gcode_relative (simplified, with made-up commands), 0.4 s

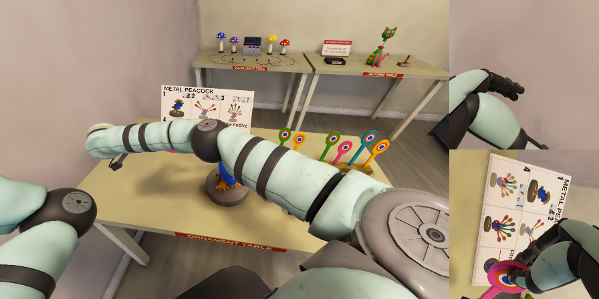R 574 -71 248, -15 -74 -66, 98 -20 0, 2, tips 12 30 105, 17 43 106, 3 45 105. L 408 449 570, 94 29 -20, 32 -93 17, 81, tips 13 10 103, 18 -89 104, 3 -89 105. Base. Head -28 43. Camera 68 -38 654, 65 -35 -68, -47 -88 0

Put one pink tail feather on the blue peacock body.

T1 G91 G1 X2.1 Y-2.7 Z-0.5 A-1.0 B-3.3 C-3.3 S0.0
T1 M100 (thumb) 1.4 0.8 -0.7
T1 M100 (middle) -0.1 -1.0 -0.5
T2 G91 G1 X0.0 Y0.4 Z-0.1
